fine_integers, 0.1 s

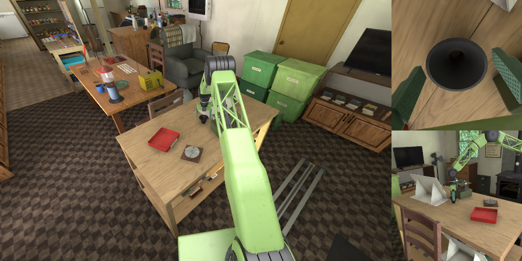R 1054 -29 60, 0 0 -100, -18 -98 0, 96. Base. Head -8 43. Camera 23 183 892, 72 -10 -68, -14 -99 0
105382,-2906,6046,31281,-2780,-51,9578,0,0,0,-1396,7516

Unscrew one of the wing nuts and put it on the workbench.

104934,-3146,9046,31300,-2507,85,5577,1,0,0,-1417,7514
